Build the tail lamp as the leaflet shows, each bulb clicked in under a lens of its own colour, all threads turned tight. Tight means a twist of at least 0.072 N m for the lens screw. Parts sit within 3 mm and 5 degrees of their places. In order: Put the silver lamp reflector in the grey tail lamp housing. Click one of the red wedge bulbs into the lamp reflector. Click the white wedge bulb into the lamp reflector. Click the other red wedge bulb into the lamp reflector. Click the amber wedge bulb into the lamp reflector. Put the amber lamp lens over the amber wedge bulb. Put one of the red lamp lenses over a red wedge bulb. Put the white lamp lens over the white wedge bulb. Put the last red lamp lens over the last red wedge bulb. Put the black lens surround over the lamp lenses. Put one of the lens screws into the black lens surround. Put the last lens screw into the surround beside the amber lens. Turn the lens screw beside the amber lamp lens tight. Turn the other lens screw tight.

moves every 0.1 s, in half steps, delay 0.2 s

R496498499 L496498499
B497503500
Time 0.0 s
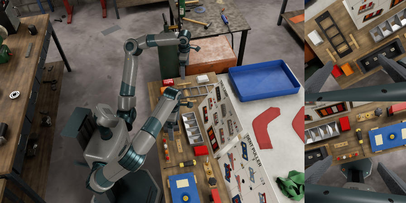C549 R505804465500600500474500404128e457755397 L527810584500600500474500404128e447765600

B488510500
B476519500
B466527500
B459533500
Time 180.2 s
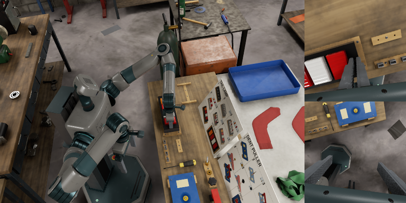C549 R450779409500600500474500404128e391752363 L498871519500600500478500403008e496781600

L500498500498636499500
L500498500500636500500
L500498500500636500500e506520502
L498498499501636498500
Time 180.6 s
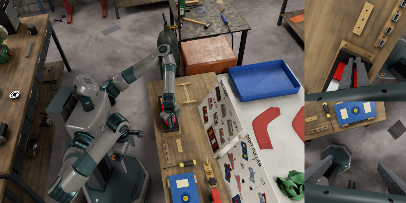C549 R450778409500600500474500404128e391751364 L498871519500600500412500452008e497785602

L498498499499636497500
L498498499498636499500e504520506
L498498499500634500500
L497498501500634500500
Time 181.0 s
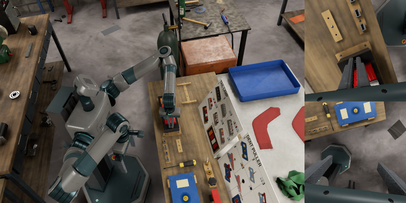C549 R450779409500600500474500404128e391752364 L499871519500600500406500534008e497788602

L497498501500636500500e504516501
L497498501500636500500
L497498501500636500500
L497498501500636500500e504516501
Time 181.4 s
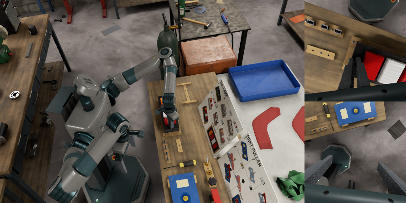C549 R450779409500600500474500404128e391751363 L499871519500600500463500593008e498791603

L497498501500636500500
L497498501500636500500
L497498501500632500500e503516503
L497498501500596500500
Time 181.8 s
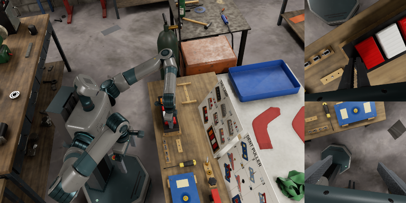C549 R450779409500600500474500404128e391751363 L499871518500600500545500589008e499794603

L497498501500552500500
hold
hold
hold
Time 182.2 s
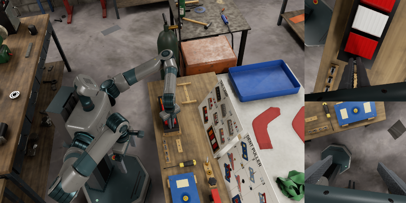C549 R450779409500600500474500404128e391751363 L499871518500600500584500554008e499796603

L497498503500500500510
L497498503500500500505
hold
hold
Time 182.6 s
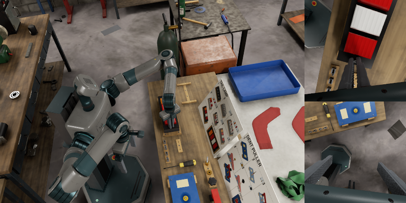C549 R450779409500600500474500404128e391751363 L499871519500600500585500553014e499796603

L500498500500498500500
L500490500500480500500
L497480501500454500500
L497476501500418500500e496480499
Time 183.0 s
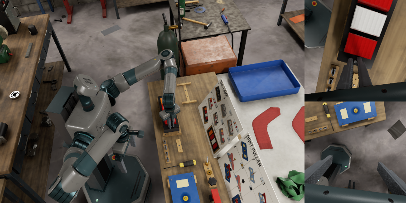C549 R450779409500600500474500404128e391751363 L499871519500600500583500556013e499795603

L497482501500390500500e494474498
L498490499500372500500e496474494
L497496501500366500500e497480497
L500498500500364500500
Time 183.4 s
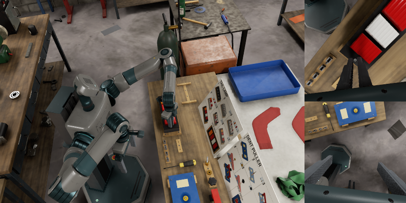C549 R450779409500600500474500404128e391752364 L498868519500600500536500593013e498791603

L499498502500364500500
L499498502500364500500e496480494
L497498501500364500500
L497498501500362500500
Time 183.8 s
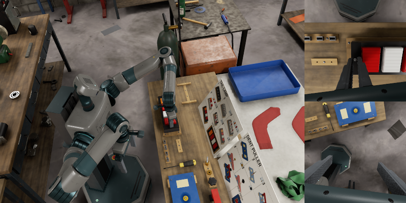C549 R450779409500600500474500404128e391751363 L499868519500600500454500589013e497788603

L497498501500362500500e496480494
L497498501500364500500
L497498501500364500500
L497498501500364500500e496478494
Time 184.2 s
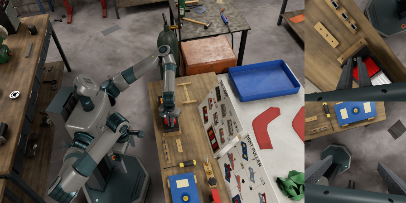C549 R450779409500600500474500404128e391752364 L498868519500600500403500523013e496784602

L498498499500364500500
L500498500500364500500e494474492
L498498499500364500500
L499498502500364500500e492472491
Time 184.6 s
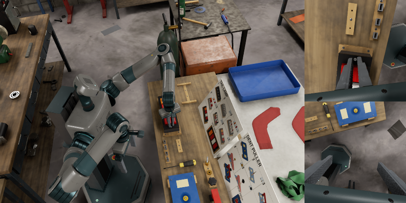C549 R450779409500600500474500404128e391751363 L498868519500600500418500442013e495780601

L497498501500364500500
L499498502498362499500
L497498501498362499500e492476491
L497498501498364499500
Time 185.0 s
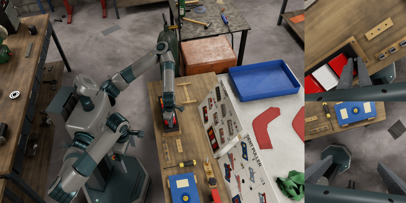C549 R450779409500600500474500404128e391751363 L499868519500600500490500401013e494775600

L497498501500364500506e492470487
L497500501499364502500
L499498502500366500500e490470486
L499498502500402500500
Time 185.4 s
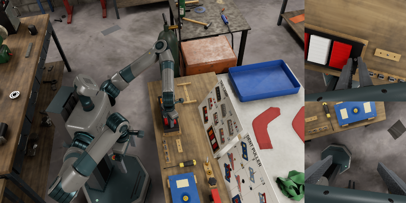C549 R450779409500600500474500404128e391751363 L498868519500600500568500427019e492770598

L497498501500448500500
L497498501
hold
hold
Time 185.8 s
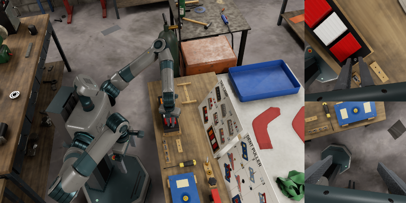C549 R450779409500600500474500404128e391752364 L498868519500600500593500463019e491767597

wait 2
L497498501498500499481
L497500501
L495508503
L493518502
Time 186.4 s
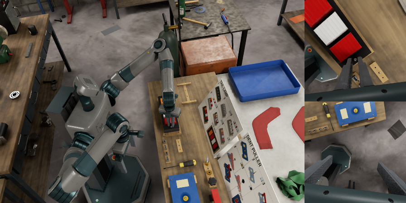C549 R450779409500600500474500404128e391752364 L498868519500600500593500463000e491767597

L493522502
L496520501500508500500
L497512503501548498500e518544510
L499510504500592500500e526576523
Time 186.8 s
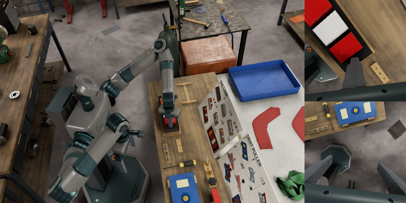C549 R450779409500600500474500404128e391751364 L498870519500600499593500463000e492769597

L501510504500622500500e524576525
L501510504502632501500
L501510504500636500500
L501510503500638500500
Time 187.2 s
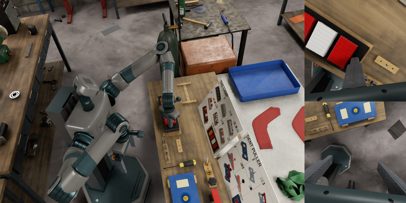C549 R450779409500600500474500404128e391752363 L498871519501600500559499420000e495779601

L501510503500638500500e508532507
L502510501502636501500e509524497
L502510501502636501500e509524497
L503510499502636501500e509524497
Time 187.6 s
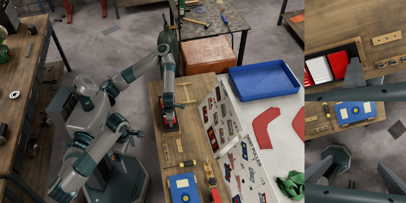C549 R450779409500600500474500404128e391752363 L499871519501600499479499402000e496784602

L503512499500638500500e509528499
L501514498500638500500e509528499
L501516496500638500500e511532499
L499520496500636500500e511530499
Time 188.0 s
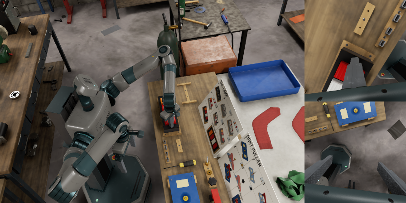C549 R450779409500600500474500404128e391752364 L499871519500600500413500451000e497787602

L499522496500636500500e510528495
L497526497500636500500e509528497
L497528497500636500500e509530497
L497528497500638500500e509530499
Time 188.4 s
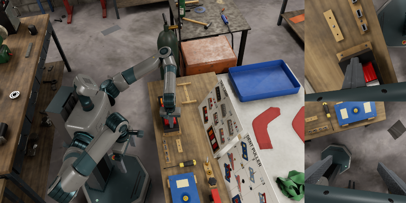C549 R450778409500600500474500404128e391751363 L499871518500600500405500533000e498790602

L495528496500638500500e508532501
L494528498499638502500e507530498
L494528498499636502500e506528500
L494528500499636502500
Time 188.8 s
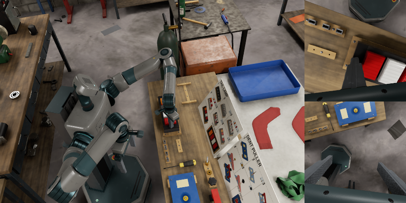C549 R450779409500600500474500404128e392752363 L499871518501600500462500592000e499792602

L494528500499636502500
L493528502499638502500e505532504
L494528504499634502500e504530508
L494524504499600502500e503522505
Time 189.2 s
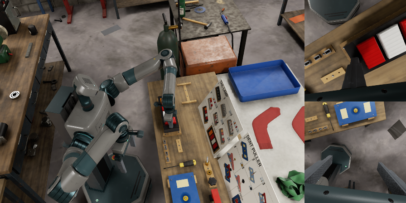C549 R450779409500600500474500404128e392752363 L498871517501600500543499590000e499795602

L496520507499554502500
L498510506
L498498506
L499488508
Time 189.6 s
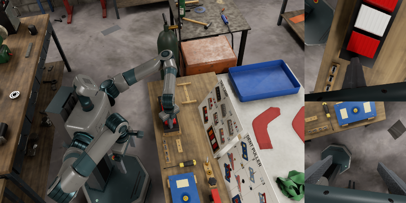C549 R450779409500600500474500404128e391752363 L498871517501600500584500555000e499796602

L503480509500500500517
L502478507
L499484502
hold
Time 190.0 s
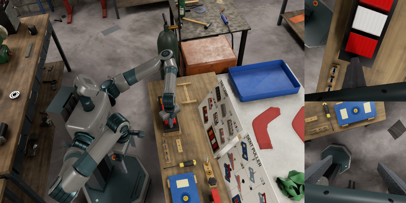C549 R451778409500600500474500404128e391752364 L498869518500600500584500554016e499795603

L500496500
hold
hold
hold
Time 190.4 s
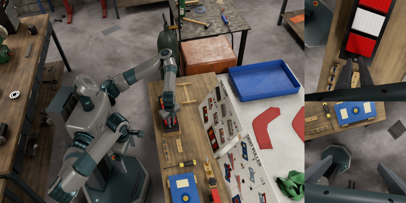C549 R450778409500600500474500404128e391751364 L499867518500600500584500554017e498794603

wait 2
L497476501
L497450503500500500508
L495416515e483458513
L490398530500500500517e472448527
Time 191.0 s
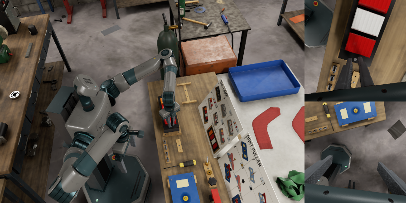C549 R450778409500600500474500404128e391751364 L499865519500600500584500554020e498792604

L485396552e462452546
L480408569500500500508e457468562
L482430568e460480557
L487452553
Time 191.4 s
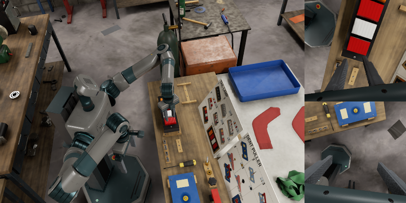C549 R450779409500600500474500404128e391752363 L497848525500600499584500554050e491784612

L492474531
hold
hold
hold
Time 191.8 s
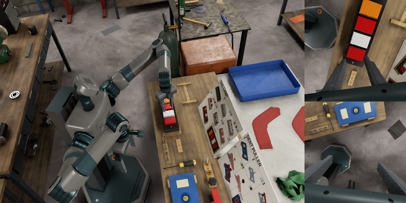C549 R450778409500600500474500404128e391752364 L495840533500600499584500554050e487782618

hold
hold
hold
hold
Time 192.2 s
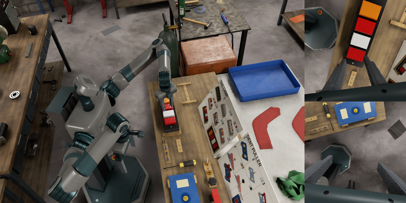C549 R450778409500600500474500404128e391752364 L495840533500600500584500554050e487782618

hold
hold
hold
hold
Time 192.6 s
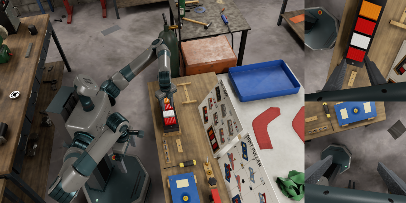C549 R450778409500600500474500404128e391752364 L495840533500600500584500554050e487782618

hold
hold
hold
hold
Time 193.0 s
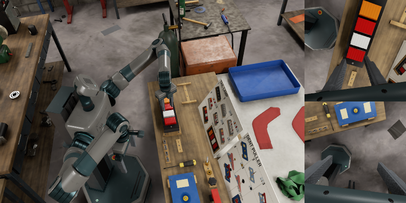C549 R450778409500600500474500404128e391752364 L495840533500600500584500554050e487782618

done
